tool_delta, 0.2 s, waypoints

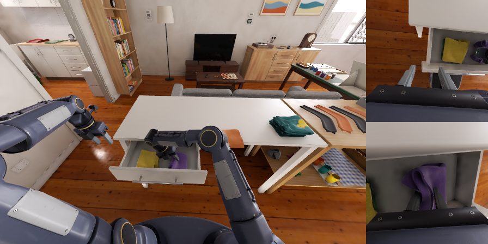R -50 670 408, 46 89 -2, 89 -46 -4, 30. L -383 466 381, 9 99 10, 99 -9 -5, 56. Base. Camera 1427, 0 66 75, 100 0 0

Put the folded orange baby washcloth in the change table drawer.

R501496483500500500501 L500500500 B500500500
